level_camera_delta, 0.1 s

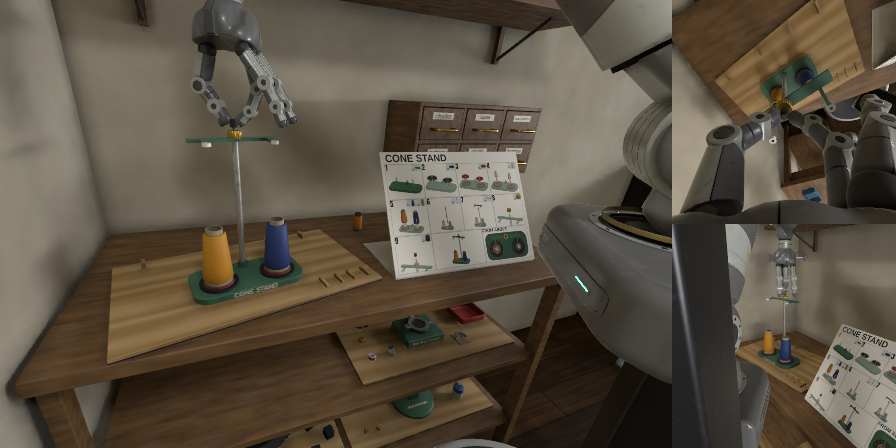R -190 45 625, 0 100 0, 100 0 -9, 9, tips 0 -17 176, 30 105 172, 0 16 178, -30 101 173. Base. Camera 1170, 2 38 93, 100 -5 0

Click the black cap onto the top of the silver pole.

R500505500500500500491t500509497i500499501m500487495r500498501
